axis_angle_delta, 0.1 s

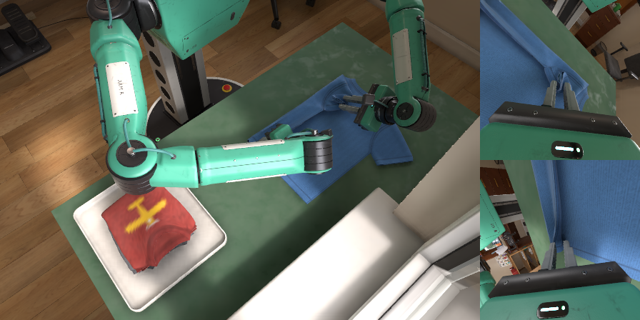R 495 -139 29, -71 5 -70, 70 -4 -71, 16. L 560 109 41, -82 5 -57, -25 87 43, 15. Base. Camera 834 -524 846, -38 32 -87, 69 72 -3

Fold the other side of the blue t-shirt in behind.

right position: 1.2 -0.1 0.2; rotation: 0.76 0.64 0.11 0.3; gripper: 2.2
left position: 1.2 -0.1 0.2; rotation: 0.67 -0.74 0.10 0.5; gripper: 2.2
